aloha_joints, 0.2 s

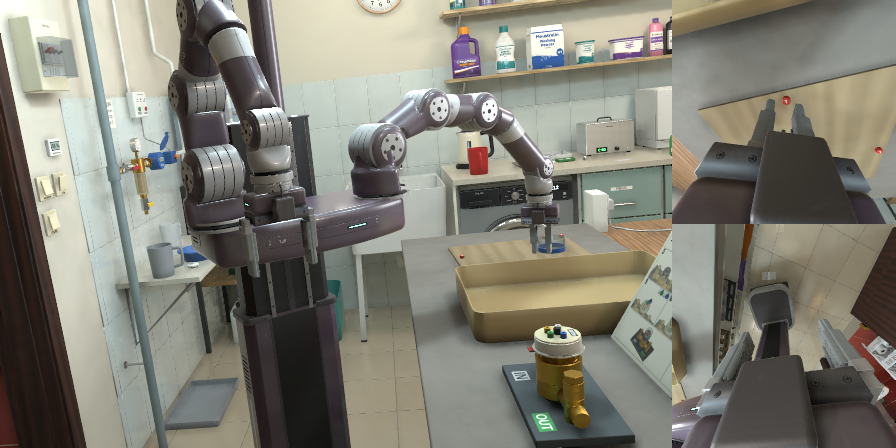R joints -6 -8 32 123 0 33 6, 310 -159 1133, 0 0 -100, 0 -100 0, 94. L joints 95 65 20 51 0 44 -148, 13 706 926, 0 0 -100, -79 -61 0, 27. Torso joints 851. Base. Camera 1275 -517 1394, -88 42 -20, 45 89 -11
[1.663, 1.129, 0.356, 0.891, 0.004, 0.763, -2.577, 0.28, -0.110, -0.136, 0.550, 2.146, -0.001, 0.582, 0.110, 1.00, 0.851, 0.000, 0.000, 0.000]

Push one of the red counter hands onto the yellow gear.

[1.665, 1.162, 0.360, 0.877, 0.004, 0.742, -2.579, 0.28, -0.111, -0.136, 0.550, 2.146, -0.001, 0.582, 0.111, 1.00, 0.851, 0.000, 0.000, 0.000]
